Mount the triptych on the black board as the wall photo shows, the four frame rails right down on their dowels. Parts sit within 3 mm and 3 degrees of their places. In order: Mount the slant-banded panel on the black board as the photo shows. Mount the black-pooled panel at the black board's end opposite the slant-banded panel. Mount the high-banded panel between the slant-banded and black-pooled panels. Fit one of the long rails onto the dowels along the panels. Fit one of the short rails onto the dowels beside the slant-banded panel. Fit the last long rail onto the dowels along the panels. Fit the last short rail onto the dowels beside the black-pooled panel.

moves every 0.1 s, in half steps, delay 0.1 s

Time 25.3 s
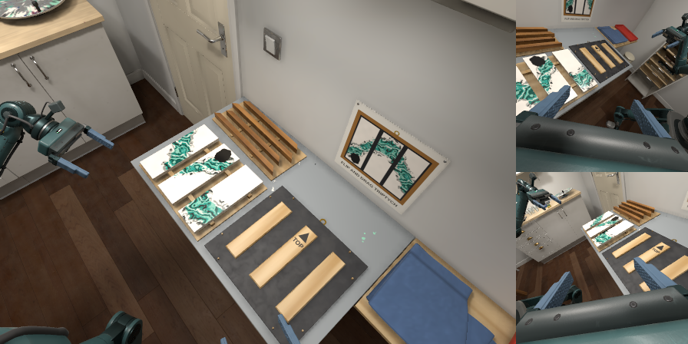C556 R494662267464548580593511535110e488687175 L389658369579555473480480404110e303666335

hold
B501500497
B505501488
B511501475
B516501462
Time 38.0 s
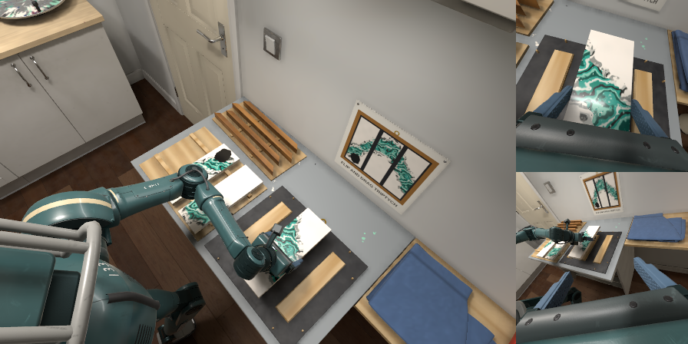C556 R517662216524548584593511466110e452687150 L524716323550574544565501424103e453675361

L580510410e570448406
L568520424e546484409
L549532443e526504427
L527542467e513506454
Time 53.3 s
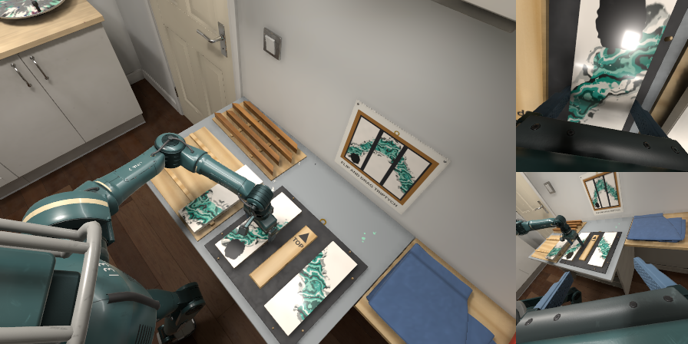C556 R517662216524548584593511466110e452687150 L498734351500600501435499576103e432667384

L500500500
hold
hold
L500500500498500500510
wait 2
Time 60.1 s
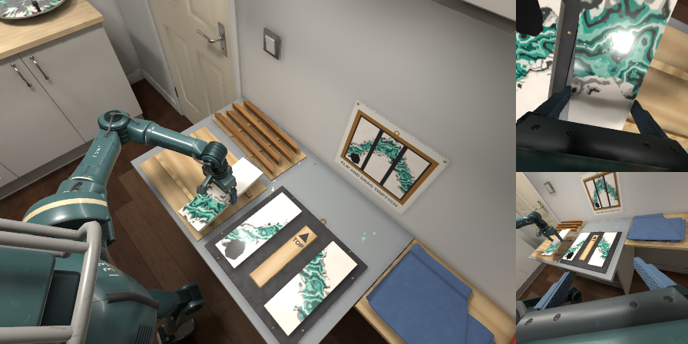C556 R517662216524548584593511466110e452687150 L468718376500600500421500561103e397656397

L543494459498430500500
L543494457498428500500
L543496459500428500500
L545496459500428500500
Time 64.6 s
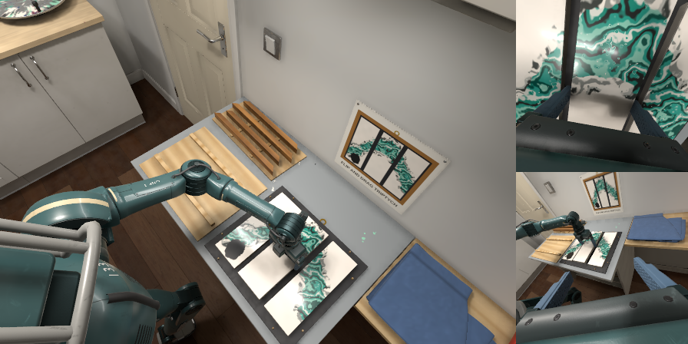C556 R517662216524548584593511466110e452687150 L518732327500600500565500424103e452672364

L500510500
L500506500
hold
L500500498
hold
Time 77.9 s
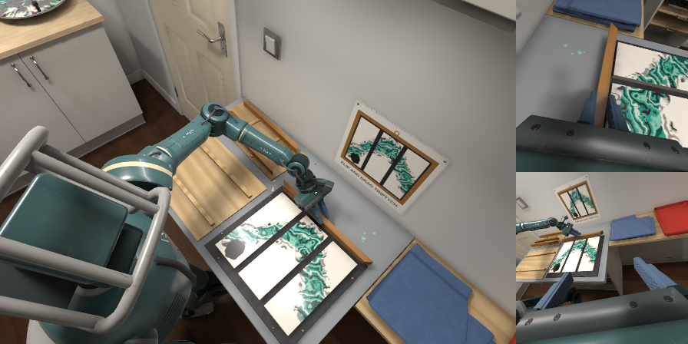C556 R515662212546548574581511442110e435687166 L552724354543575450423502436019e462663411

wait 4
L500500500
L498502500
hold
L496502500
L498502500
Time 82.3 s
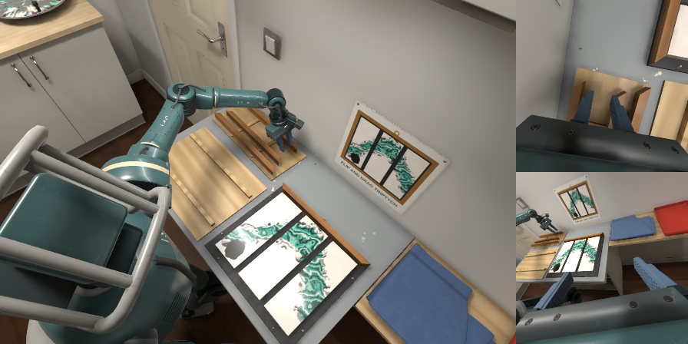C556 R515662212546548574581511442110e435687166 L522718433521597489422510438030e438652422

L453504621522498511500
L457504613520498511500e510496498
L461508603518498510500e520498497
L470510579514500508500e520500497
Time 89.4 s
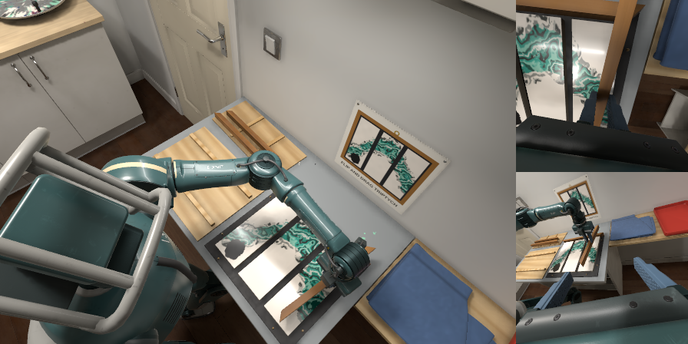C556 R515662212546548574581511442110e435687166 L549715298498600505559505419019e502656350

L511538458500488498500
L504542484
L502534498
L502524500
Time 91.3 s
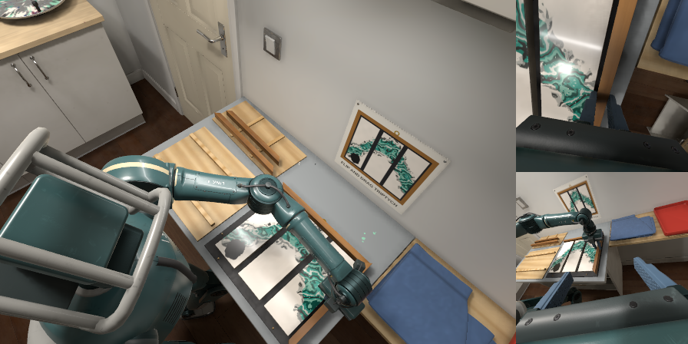C556 R515662212546548574581511442110e435687166 L550727291497600504564505424019e501662344

L500512498
L500512500
L500510500
L500508500
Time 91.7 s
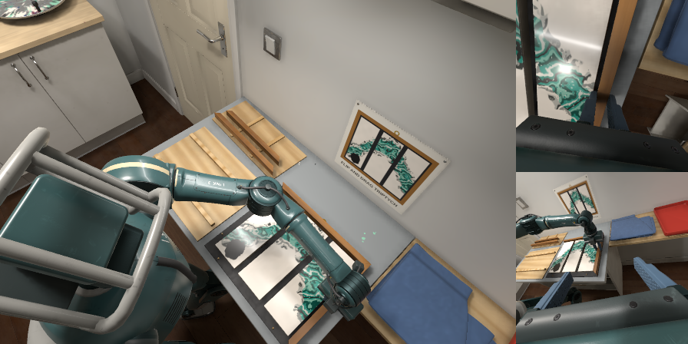C556 R515662212546548574581511442110e435687166 L550729291497600504564505424019e501663343

L500502500
L500500500
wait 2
L500500500500500500511
hold
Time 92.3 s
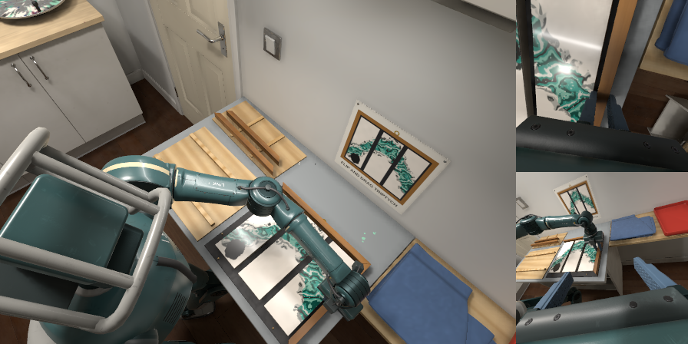C556 R515662212546548574581511442110e435687166 L550729291497600504564505424023e501663343

hold
hold
L500492500
L500478500
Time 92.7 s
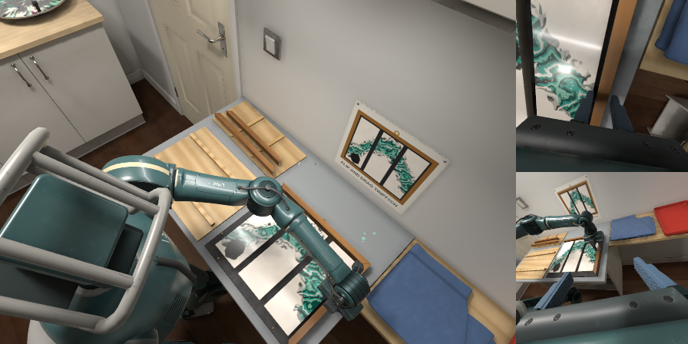C556 R515662212546548574581511442110e435687166 L550729291497600504564505424030e501663343

L500458500
L500436500
L502432500
L500446500
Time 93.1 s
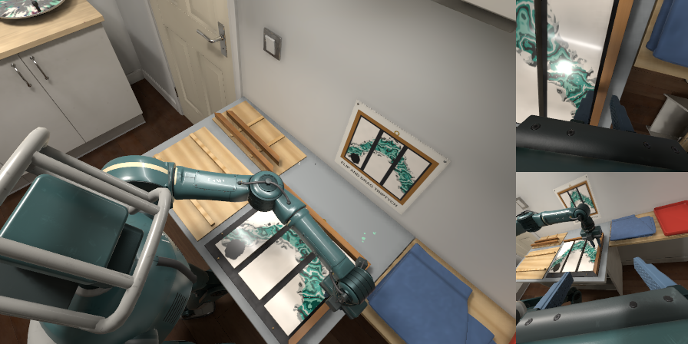C556 R515662212546548574581511442110e435687166 L550717291498600504564505424030e502657345

L500470500
L500488500
hold
hold
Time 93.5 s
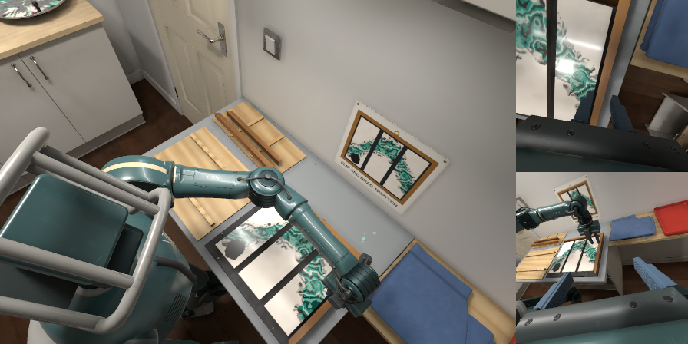C556 R515662212546548574581511442110e435687166 L550713291497600504564505424030e502655345

hold
B498501505
B494506518
B489512536
B484518552
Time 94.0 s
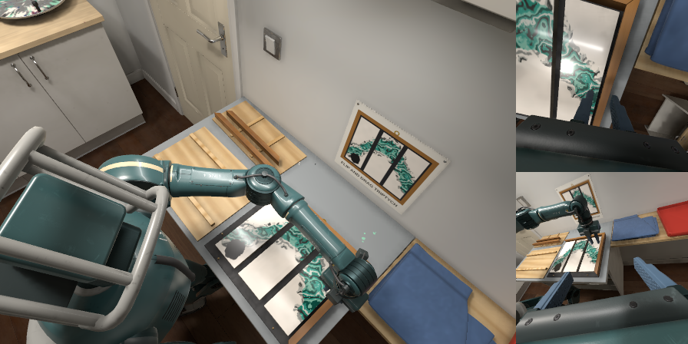C556 R516662218542548577584512446110e439687168 L547713299497600504568505427030e496655351

B481521561
B481522563
B483520557
B486515545
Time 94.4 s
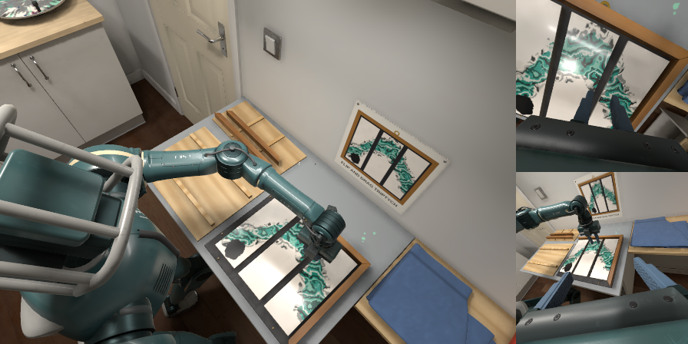C556 R517662244528548583592511462110e450687181 L533713329496600503580505440030e474655371

B491509527
hold
hold
hold
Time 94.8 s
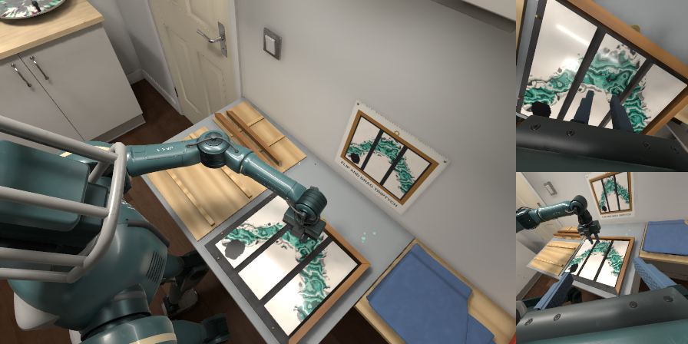C556 R517662251524548584594511467110e453687185 L528713336496600503583505444030e467655376

hold
hold
hold
L494500516500508500500
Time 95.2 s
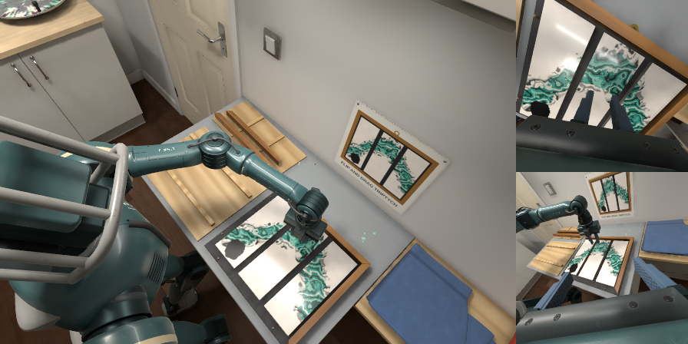C556 R517662250524548584593511466110e453687184 L529713336496600503583505444030e468655375

L485502538500518500500
L472504571500532500500
L460504595500546500500
L453504611498554500500
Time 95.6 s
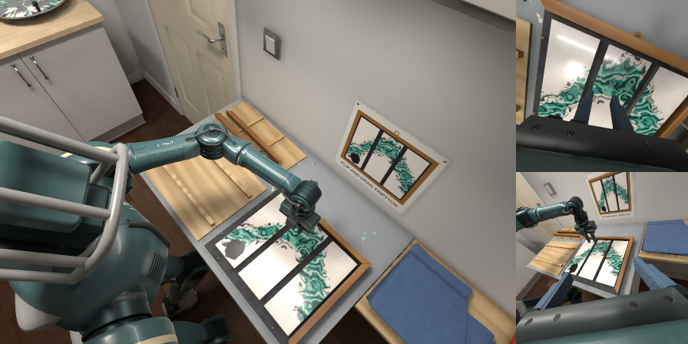C556 R517662250524548584593511466110e453687184 L524714346497600504572505431030e465655383

L451504617498556500500
L451506617500558500500
L449506617502558498500
L451504617502558490500
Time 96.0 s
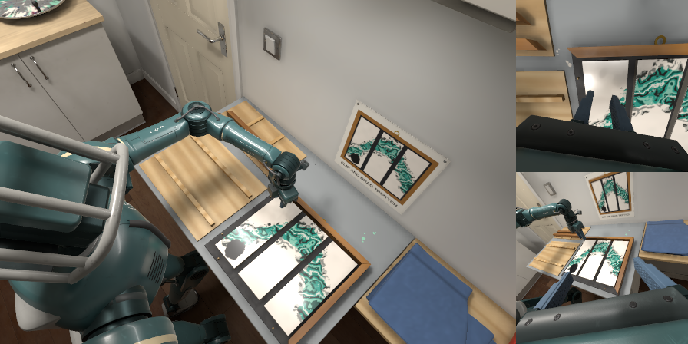C556 R517662250524548584593511466110e453687184 L513715374500600505533505406030e448654409

L451504617502558484500
L451504615501556476500
L453504613499556470500
L453504613495556468500
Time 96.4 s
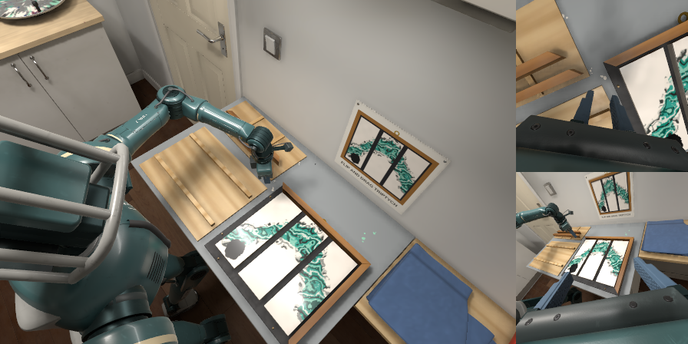C556 R517662250524548584593511466110e453687184 L502716398518598502493503400030e423655426

L451504609493554470500
L453502607491552470500
L455502607487552472500
L455504605485552474500
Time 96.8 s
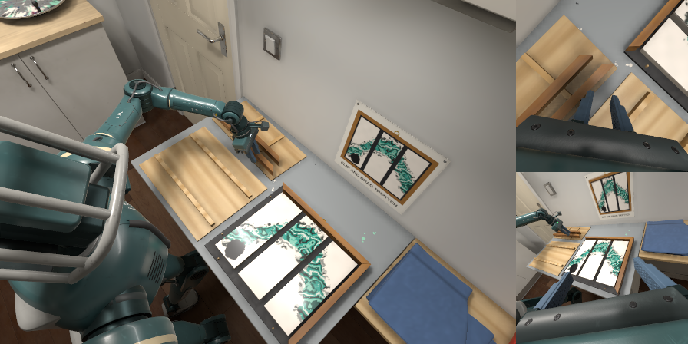C556 R517662250524548584593511466110e453687184 L493717420536592483456501410030e398656431

L457504601485550476500
L460506595483550478500
L462508591480548481500
L470508567484536484500
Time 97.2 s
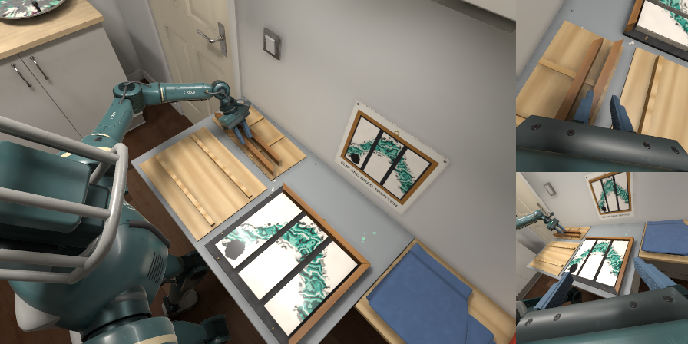C556 R517662250524548584593511466110e453687184 L485718439540583461431500428030e394658431

L481508540490522490500
L490506518496512496500
hold
hold
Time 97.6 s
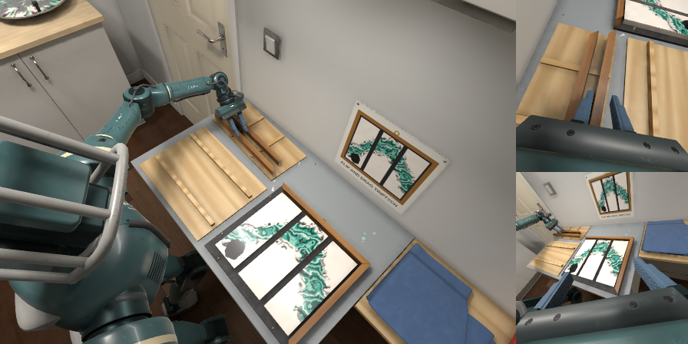C556 R517662250524548584593511466110e453687184 L481719447538578450421500439030e400662430

hold
L500500502
hold
hold
L502508498
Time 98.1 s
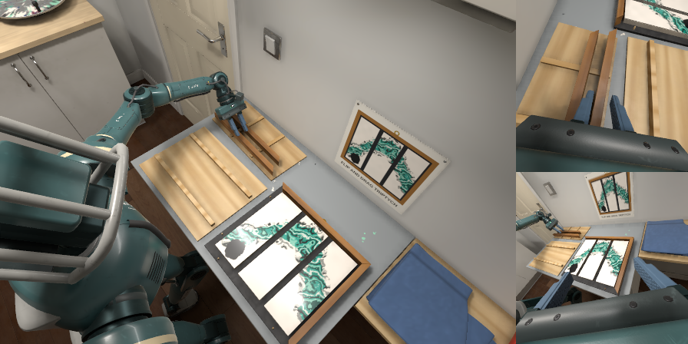C556 R517662250524548584593511466110e453687184 L481719447538578450421500439030e400662430

L504516494
L506526492
L508532490
L506530492
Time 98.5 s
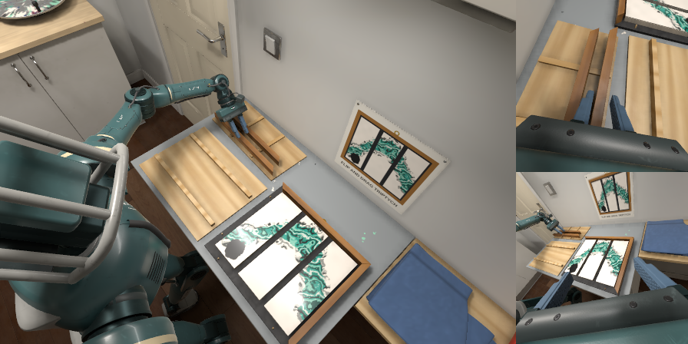C556 R517662250524548584593511466110e453687184 L482722446538578450421500439030e401663430

L504520494e508500500
L502510498
hold
hold
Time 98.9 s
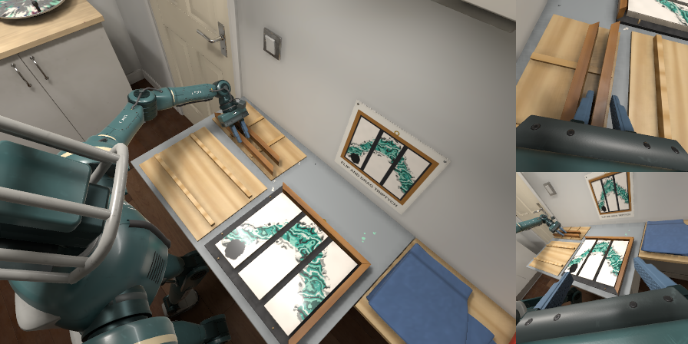C556 R517662250524548584593511466110e453687184 L483727445538578450421500439030e403664430

L500498500500500500469
hold
L500500500
hold
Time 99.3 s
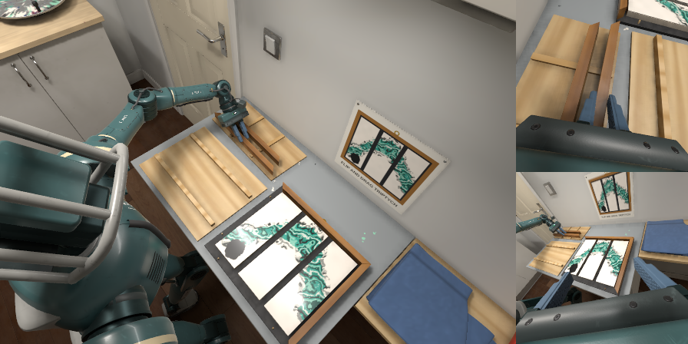C556 R517662250524548584593511466110e453687184 L483726444538578450421500439020e403664430

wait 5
L500502500
hold
hold
L500494500
L500484500
L502462500
L500448500
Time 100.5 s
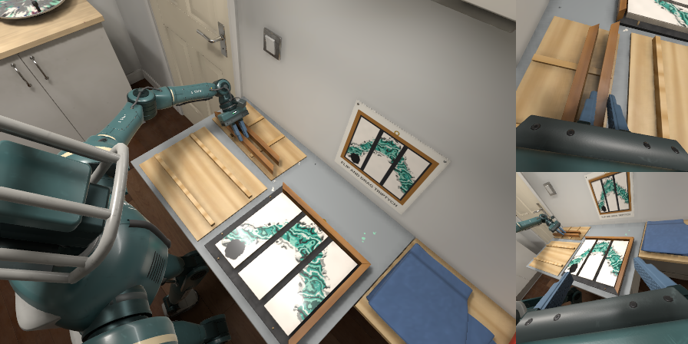C556 R517662250524548584593511466110e453687184 L483723445538578450421500439019e402662430

L500452500
L500466500
L500482500
hold
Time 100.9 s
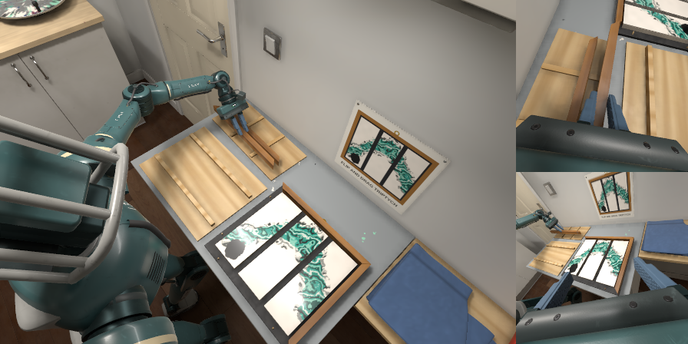C556 R517662250524548584593511466110e453687184 L483716445538578450421500439019e400660431

hold
hold
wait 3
L500496482
L501494460
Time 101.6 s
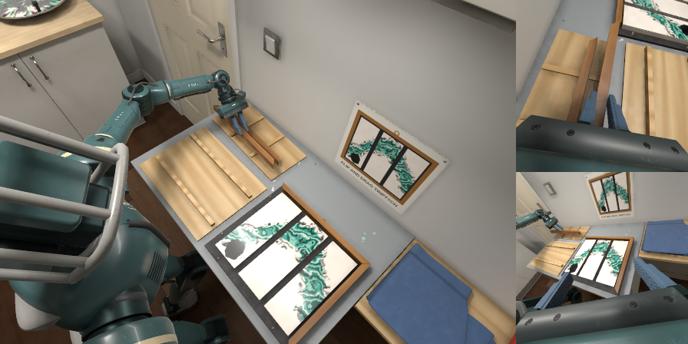C556 R517662250524548584593511466110e453687184 L483715443538578450421500439019e399660431

L502490428
L501488400
L501490380
L501492374500498498500
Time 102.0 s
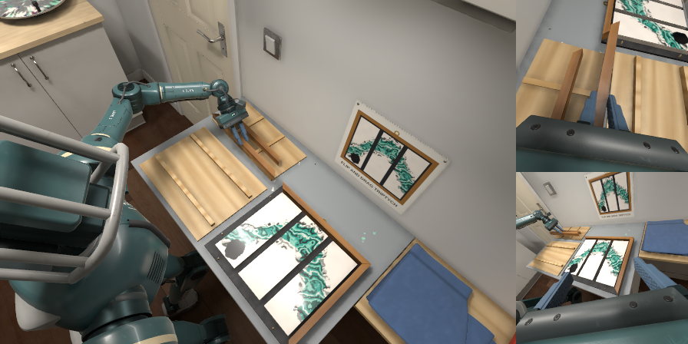C556 R517662250524548584593511466110e453687184 L483714424538578451421500439019e391658431

L501494374
L501494372
L503494372
L503496372e520500501
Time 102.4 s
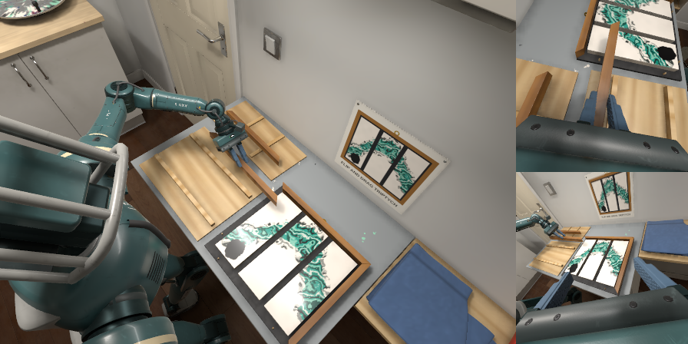C556 R517662250524548584593511466110e453687184 L484713397540578452422501438019e388657431

L501496372500500500500e530500501
L501496372e540502501
L503498372e554514497
L503498370498498500500e566518494
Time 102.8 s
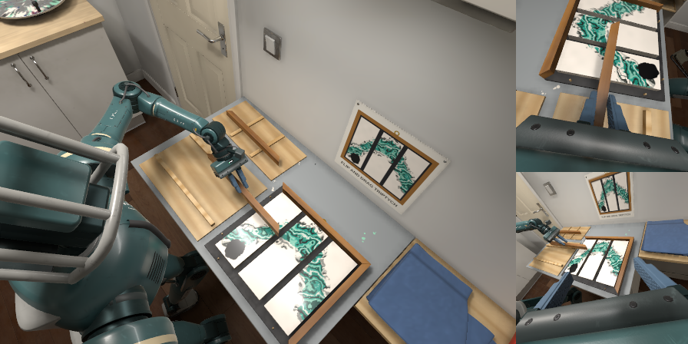C556 R517662250524548584593511466110e453687184 L484712370540578452422501438019e396658431

L501500372
L503498372
L503502372
L503502372
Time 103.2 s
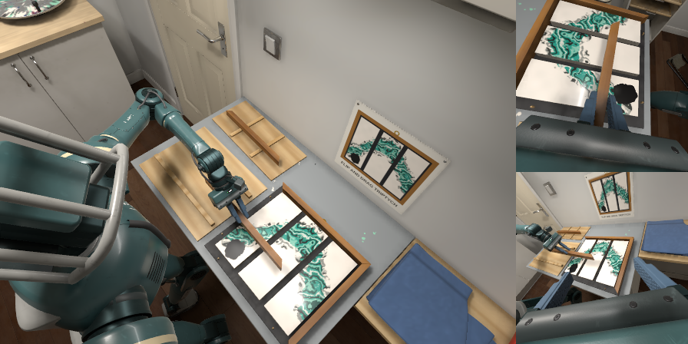C556 R517662250524548584593511466110e453687184 L485712346540578452422501437019e409662429

L501502372500498500500
L501502372e608540433
L503504372498498500500e604540419
L503508378e592542408
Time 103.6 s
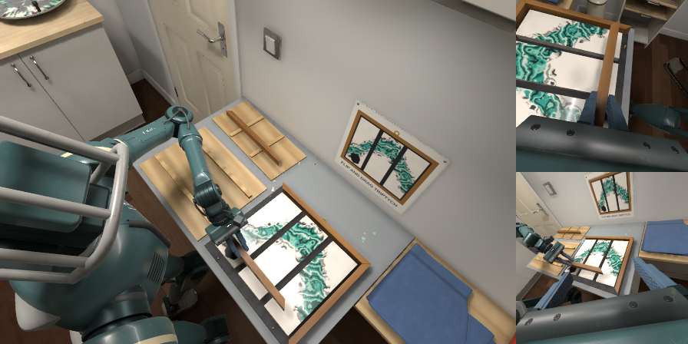C556 R517662250524548584593511466110e453687184 L485713316541578453423501436019e438673413

L501516394e570540414
L500526418e546536429
L501538452e519532454
L501542480500498500500e499528480
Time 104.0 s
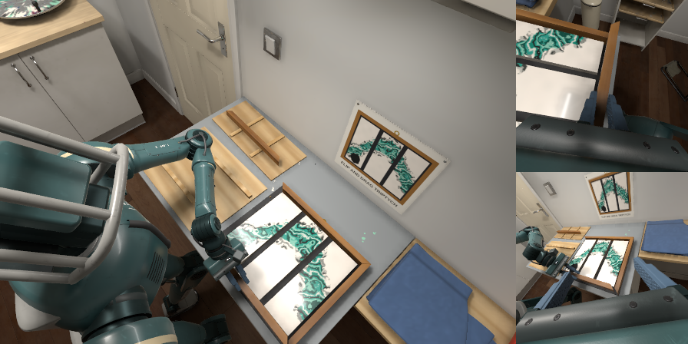C556 R517662250524548584593511466110e453687184 L485718299541578452423501436019e448679400

L500536496e492518494
L498524500
L500512502
hold
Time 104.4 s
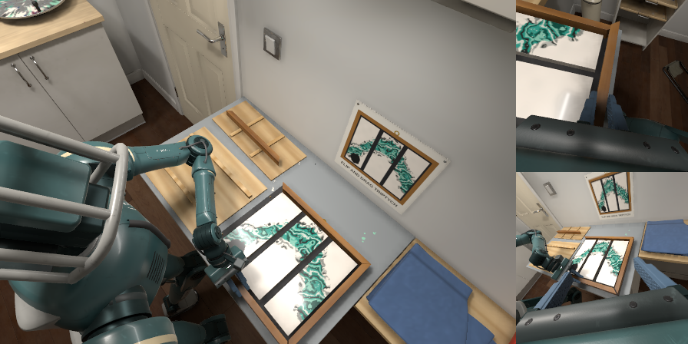C556 R517662250524548584593511466110e452687184 L485724297541578453424501435019e447684397

hold
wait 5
L502500500
L504500502
L504500504500502498500
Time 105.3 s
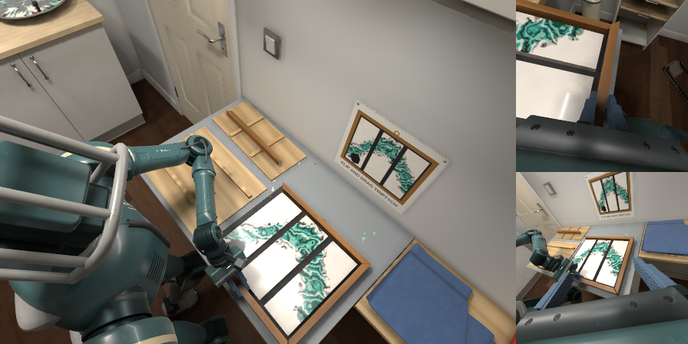C556 R517662250524548584593511466110e452687184 L486725298541578453424501435019e447684397

L504500504
L502502502500500500500
L502504502
L500508500
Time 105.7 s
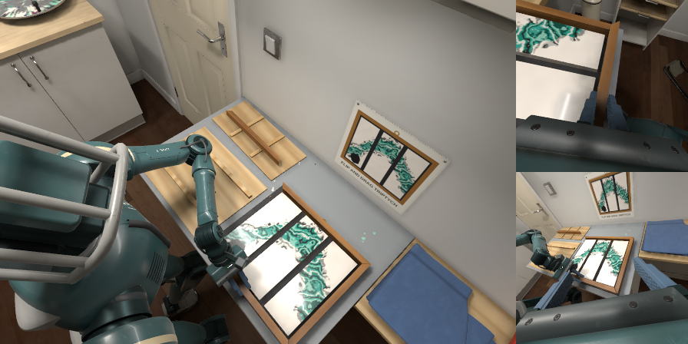C556 R517662250524548584593511466110e452687184 L486725298541578453423501436019e447684398

L500512500
L500512500
L500514500
L500512500
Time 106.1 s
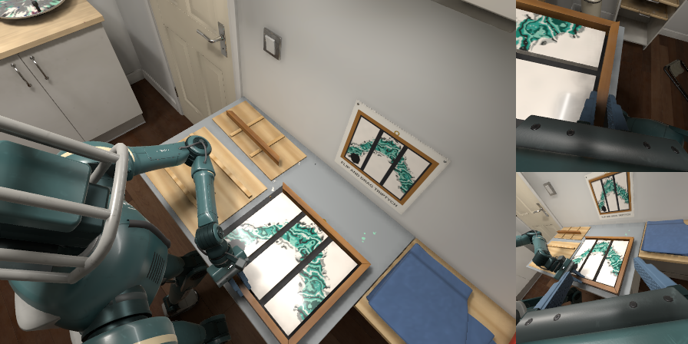C556 R517662250524548584593511466110e452687184 L486728298541578453423501436019e446685397

L500508500
L500502500
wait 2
L500502500500500500511
hold
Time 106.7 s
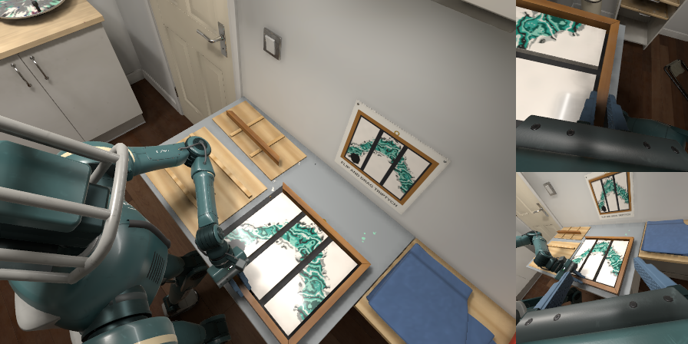C556 R517662250524548584593511466110e452687184 L486728298541578453423501436019e446686397

hold
hold
L500492500
L500480500
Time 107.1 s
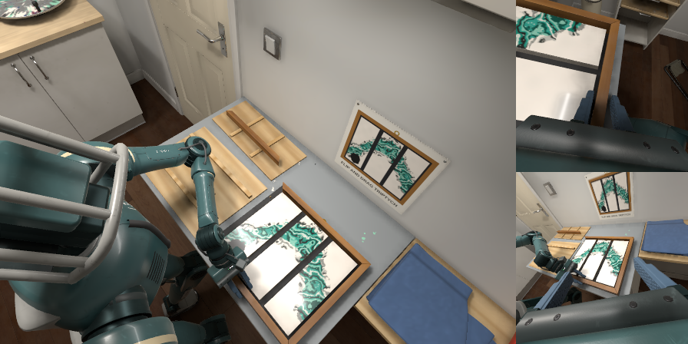C556 R517662250524548584593511466110e452687184 L486728298541578453423501436030e446686397

L502464504500498500500
L504448512500494500500
L509446536500484500500
L518462568500470500500
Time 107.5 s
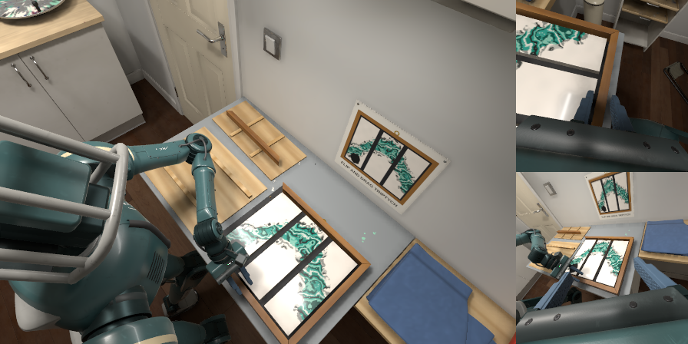C556 R517662250524548584593511466110e452687184 L487719302544578455427501432030e446682400

L526480597500456500500e463488549
L529494615498446500500e451494551
L531498623498442500500e445498549
L529502627500440500500e447500541
